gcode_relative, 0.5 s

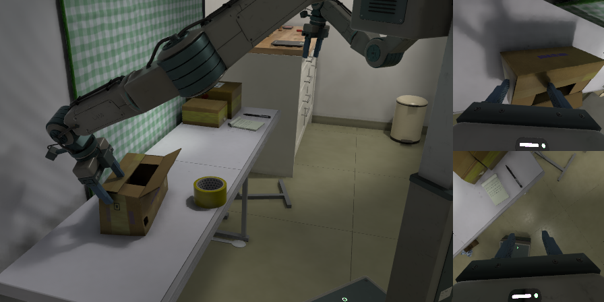R 705 -212 312, 10 9 -99, 18 -98 -7, 56. L 324 706 119, 10 -43 -90, 76 -55 35, 80. Camera -621 882 626, 81 -43 -41, -47 -88 1

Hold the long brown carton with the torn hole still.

T1 G91 G1 X-19.1 Y32.2 Z-38.0 A4.5 B-6.9 C11.5 S28.2
T2 G91 G1 X76.9 Y-80.2 Z0.2 A-0.4 B0.1 C-4.2 S79.8
